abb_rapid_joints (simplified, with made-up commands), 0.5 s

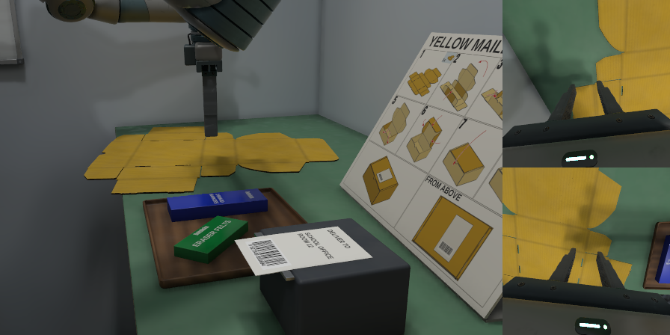R joints 55 4 -72 84 52 -94 98, 578 89 87, 4 7 -100, -46 -89 -8, 50. L joints 55 27 -40 45 51 -90 -23, 737 396 59, -4 -8 -100, -46 -88 9, 50. Torso joints 837. Base. Camera 118 -777 290, 52 81 -29, 84 -54 -1
T_ROB_R: MoveAbsJ [55.2,4.2,-71.9,83.7,52.5,-93.9,98.1], v10, fine, tool0;
T_ROB_R: g_MoveTo 50.0;
T_ROB_L: MoveAbsJ [55.4,27.2,-39.5,45.2,50.8,-90.4,-22.9], v10, fine, tool0;
T_ROB_L: g_MoveTo 49.9;
Set_torso [836.9];
Set_base [0.0,0.0,0.0];

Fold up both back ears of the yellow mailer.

T_ROB_R: MoveAbsJ [51.7,3.4,-73.6,77.9,49.1,-88.1,95.0], v150, fine, tool0;
T_ROB_L: MoveAbsJ [55.6,24.8,-39.8,37.7,49.9,-85.6,-26.5], v80, fine, tool0;
Set_base [-0.1,0.1,0.0];
